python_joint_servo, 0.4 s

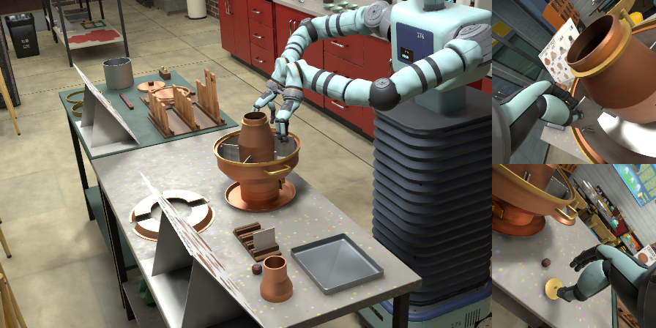R joints 47 71 -57 112 59 -68 82, 502 -286 893, 0 0 -100, 100 0 0, 43, tips 13 11 105, 17 67 106, 4 68 105. L joints 76 13 -59 70 79 -138 151, 570 20 961, 2 7 -100, -75 -65 -6, 0, tips 13 -35 104, 18 -44 105, 2 -44 105. Torso joints 278. Base. Camera 1263 1524 1687, -32 -84 -44, -92 38 -7
right.servo_j([0.813, 1.237, -0.990, 1.949, 1.025, -1.181, 1.425])
right.gripper.move(0.043)
right.move_thumb(0.013, 0.011, 0.105)
right.move_index(0.017, 0.067, 0.106)
right.move_middle(0.004, 0.068, 0.105)
left.servo_j([1.328, 0.223, -1.025, 1.228, 1.375, -2.407, 2.630])
left.gripper.move(0.000)
left.move_thumb(0.013, -0.035, 0.104)
left.move_index(0.018, -0.044, 0.105)
left.move_middle(0.002, -0.044, 0.105)
torso.move(0.278)
base.move(0.000, 0.000, 0.000)

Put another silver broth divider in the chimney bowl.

right.move_thumb(0.013, 0.012, 0.105)
left.servo_j([1.324, 0.218, -1.031, 1.219, 1.360, -2.391, 2.620])
left.move_thumb(0.014, -0.062, 0.089)
left.move_index(0.016, -0.025, 0.095)
left.move_middle(0.004, -0.034, 0.100)
